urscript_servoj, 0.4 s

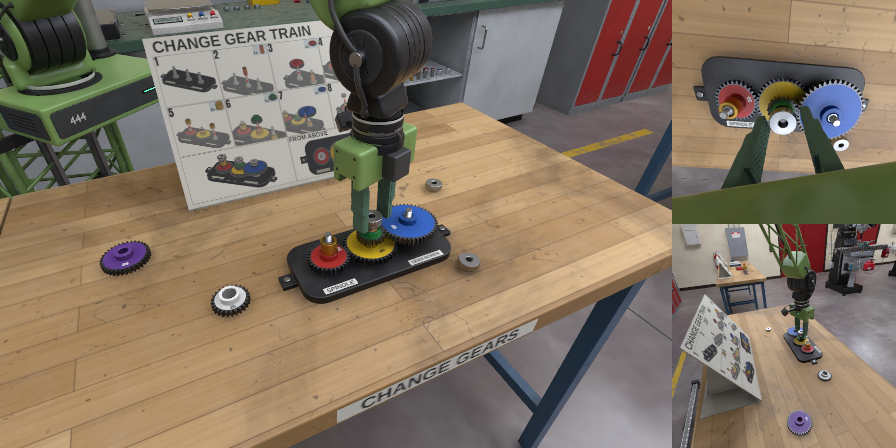R joints 7 47 100 0 33 -168, 878 -100 920, 0 0 -100, 33 94 0, 40. Torso joints 707. Base. Camera 1048 -540 1279, -37 70 -61, 89 45 -2
servoj([0.1219, 0.8217, 1.7488, 0.0005, 0.5728, -2.9287])
rq_move(156)
set_torso([0.707])
set_base([0.000, 0.000, 0.0000])

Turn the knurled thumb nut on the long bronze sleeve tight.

servoj([0.1220, 0.8215, 1.7488, 0.0014, 0.5738, -2.9461])
rq_move(254)
set_base([0.000, 0.000, -0.0002])
